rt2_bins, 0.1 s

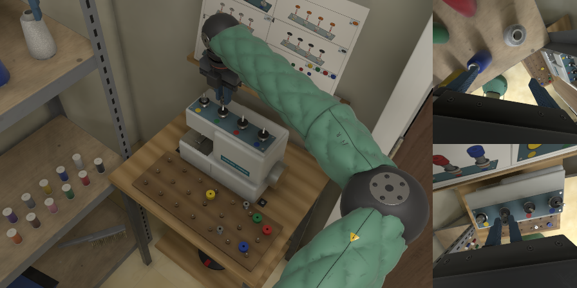R 918 -458 991, 7 -6 -100, -66 -75 0, 16. L 901 -9 1260, 0 0 -100, 0 -100 0, 110. Camera 178 -373 1715, 63 -6 -78, -7 -100 2

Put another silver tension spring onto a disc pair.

0 128 128 127 128 128 128 233 128 128 128 128 128 128 0
